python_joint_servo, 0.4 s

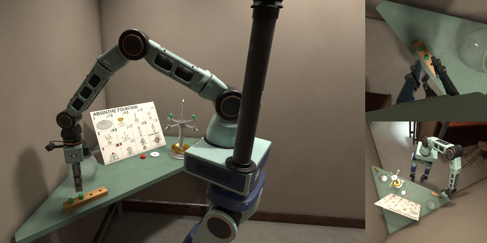R joints -33 56 1 86 -2 37 -22, 498 306 100, 1 0 -100, 83 -55 1, 35. Torso joints 411. Base. Camera -226 706 658, 50 -80 -35, -84 -54 5
arm.servo_j([-0.573, 0.981, 0.014, 1.508, -0.027, 0.649, -0.382])
arm.gripper.move(0.035)
torso.move(0.411)
base.move(0.000, 0.000, 0.000)

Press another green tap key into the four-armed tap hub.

arm.servo_j([-0.568, 0.995, 0.016, 1.506, -0.025, 0.632, -0.384])
